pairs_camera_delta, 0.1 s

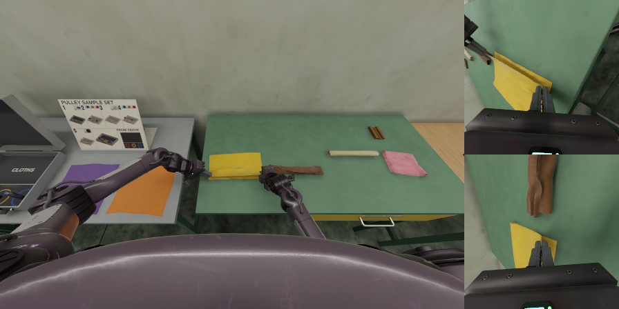R 159 99 817, -14 -10 99, 16 98 12, 2. L -122 106 815, 64 33 70, -75 47 47, 2. Base. Head 0 56. Camera 1643, 0 -56 -83

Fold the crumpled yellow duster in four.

R: position x=+1 y=+0 z=+0 rotation rx=-0.1 ry=+0.0 rz=+0.0 grip=+15 | L: position x=+0 y=+0 z=+0 rotation rx=+0.0 ry=-0.3 rz=+0.2 grip=+6 | base forward=+0 left=+0 turn_left=+0.0
